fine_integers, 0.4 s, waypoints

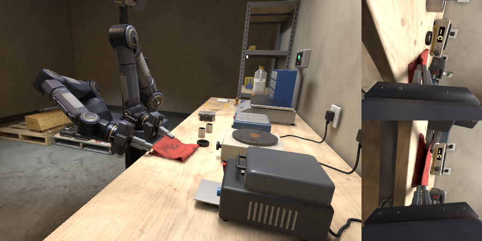R 422 367 31, -23 92 -32, -21 28 94, 2. L 294 403 29, 26 91 -33, 4 33 94, 3. Camera 1036 672 321, -92 -28 -27, -30 95 3
42212,36668,3119,4724,-24590,-17903,207,29446,40266,2889,2781,23974,16903,257

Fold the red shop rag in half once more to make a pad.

42262,36659,3122,4707,-24605,-17902,1707,29410,40313,2887,2756,23893,16981,1757
